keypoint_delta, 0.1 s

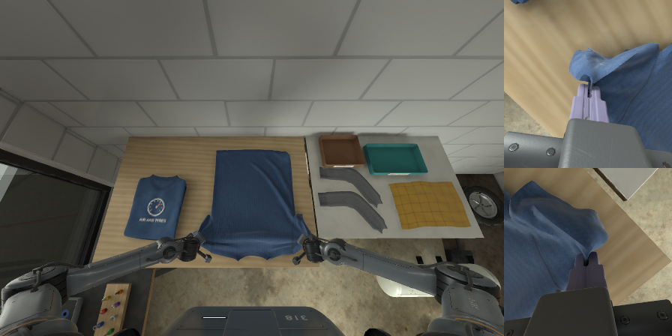R 262 927 -22, 11 98 15, 80 0 -60, 4. L -269 926 -20, -13 98 14, 75 0 66, 3. Base. Head 0 69. Camera 1013, 0 93 36, 100 0 0

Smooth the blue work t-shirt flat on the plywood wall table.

R500487494517496506508496509 L502487492483496507491496511
